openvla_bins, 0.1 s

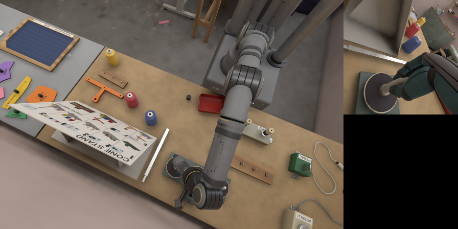R 20 198 655, -7 35 93, -47 -84 28, 11, tips 13 27 104, 18 50 105, 3 51 105. Base. Camera 761, 5 -36 -93

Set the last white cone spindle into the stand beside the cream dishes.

128 128 128 128 128 128 39 128 126 128 128 129 128 128 129 128 128 128 128
